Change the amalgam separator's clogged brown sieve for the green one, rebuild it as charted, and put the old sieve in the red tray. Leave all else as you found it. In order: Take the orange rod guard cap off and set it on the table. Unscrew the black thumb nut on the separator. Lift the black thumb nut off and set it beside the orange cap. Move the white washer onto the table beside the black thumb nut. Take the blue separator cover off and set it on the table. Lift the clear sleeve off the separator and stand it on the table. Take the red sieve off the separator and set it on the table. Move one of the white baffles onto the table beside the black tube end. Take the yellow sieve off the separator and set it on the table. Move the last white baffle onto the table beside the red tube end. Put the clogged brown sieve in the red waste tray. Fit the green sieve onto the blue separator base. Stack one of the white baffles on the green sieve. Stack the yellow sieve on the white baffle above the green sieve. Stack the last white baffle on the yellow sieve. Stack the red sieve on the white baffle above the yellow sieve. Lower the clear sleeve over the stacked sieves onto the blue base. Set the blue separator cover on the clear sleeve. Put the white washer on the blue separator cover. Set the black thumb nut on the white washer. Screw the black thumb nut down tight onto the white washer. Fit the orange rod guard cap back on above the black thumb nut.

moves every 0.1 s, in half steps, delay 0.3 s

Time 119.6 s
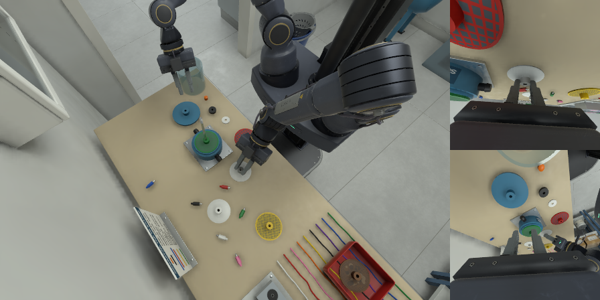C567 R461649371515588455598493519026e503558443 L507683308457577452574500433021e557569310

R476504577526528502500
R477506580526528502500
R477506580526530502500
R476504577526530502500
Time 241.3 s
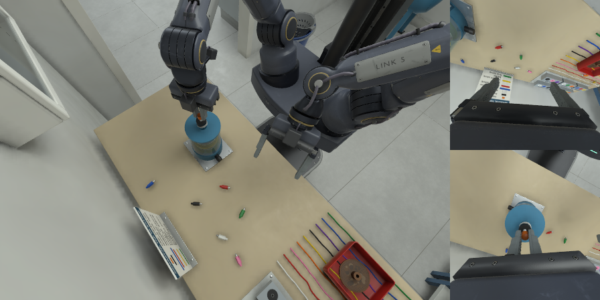C567 R477632334500600500592500460015e496560409 L529638297467577445586501449110e614550321

R500500503
hold
hold
R502506501
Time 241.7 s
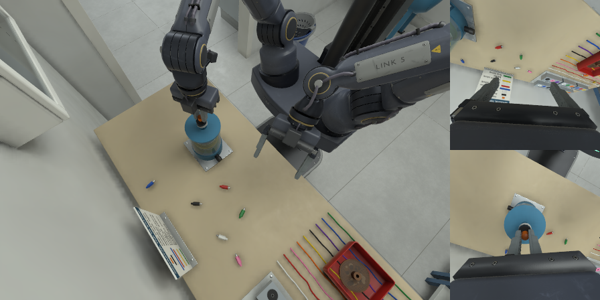C567 R477634334500600500592500460015e496561409 L529638297467577445586501449110e614550321

R502512501
R502514501
R502518501
hold
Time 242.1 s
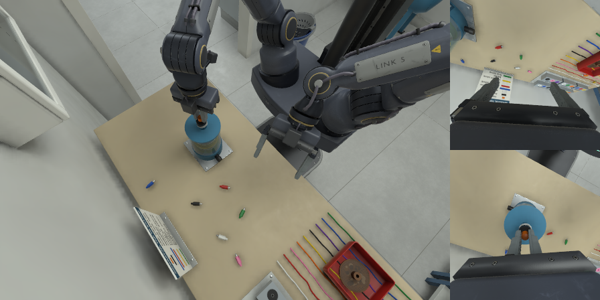C567 R477635334500600500592500460015e496561409 L529638297467577445586501449110e614550321

hold
hold
R502512501
R502506501
R502500501
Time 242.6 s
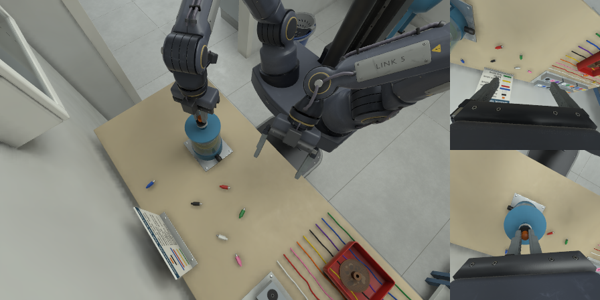C567 R477635334500600499591500460015e496561409 L529638297467577445586501449110e613550321

R502496501
hold
R502494501
hold
hold
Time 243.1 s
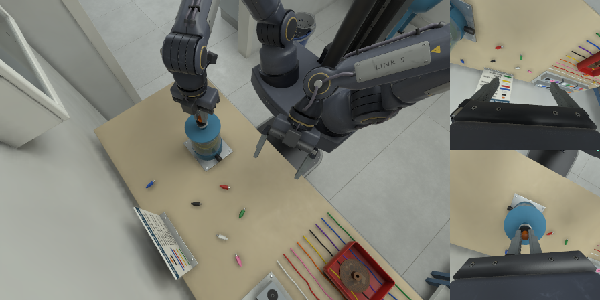C567 R477635334500600500592500460015e496561409 L529638297467577445586501449110e613550321

R502496501
R502498501500500500517
hold
hold
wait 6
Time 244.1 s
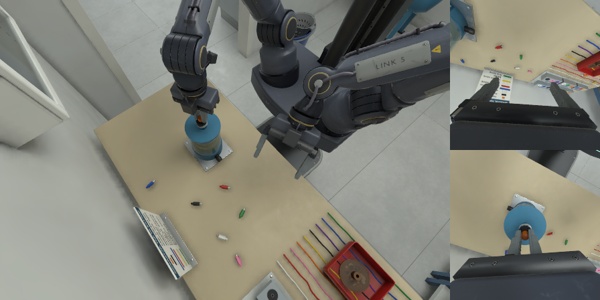C567 R477635334500600500592500460015e496561409 L529638297467577445586501449110e614550321

hold
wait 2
R502478501
R502456504499500502540
R505438516499500502540
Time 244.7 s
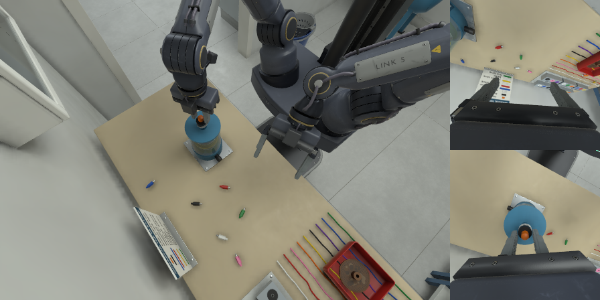C567 R477635334500600500592500460032e496561409 L529638297467577445586501449110e614550321

R508434533500500500540
R512448561500500500540
R518474585500500500540
R521488600500500500540
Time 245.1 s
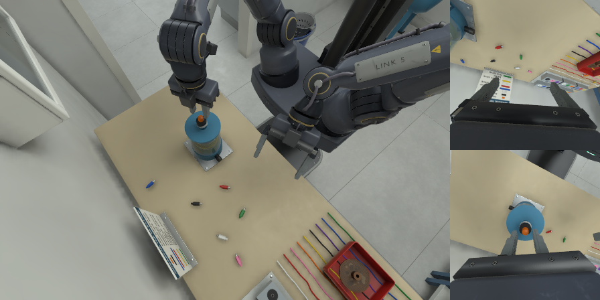C567 R477627335500600500592500460032e498559411 L529638297467577445586501449110e614550321

R523496604501500498540
R522498603501500498538
R520498599
R516498576
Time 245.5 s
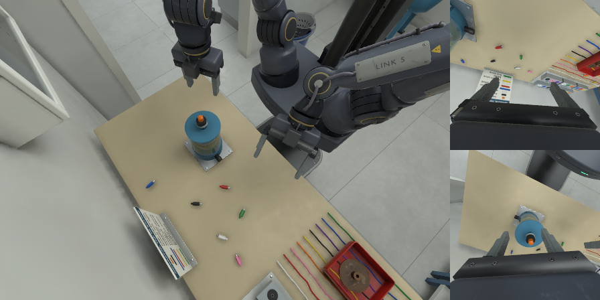C567 R481620352500600499591500460072e506554426 L529638297467577445586501449110e614550321

R513500557
R508500530
hold
hold
